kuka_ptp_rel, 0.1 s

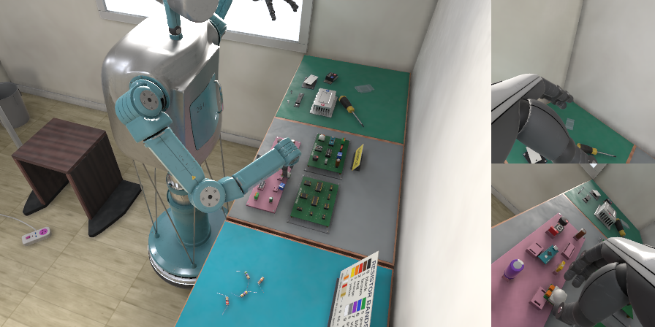R joints 45 15 -56 90 63 -69 -37, 423 27 30, 1 3 -100, 1 100 3, 34, tips 15 23 124, 24 71 125, 6 71 125. L joints -28 40 101 143 85 -89 76, 263 478 398, 73 -38 -57, -49 -87 -5, 96, tips 15 12 123, 21 -106 124, 4 -106 125. Torso joints 330. Base. Camera 594 -904 1020, -23 66 -72, 94 33 0

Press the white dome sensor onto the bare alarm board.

R: PTP_REL {A1 -0.12, A2 -0.02, A3 -0.05, A4 -0.25, A5 -0.01, A6 0.21, A7 -0.24}
R: GRIP(34.1)
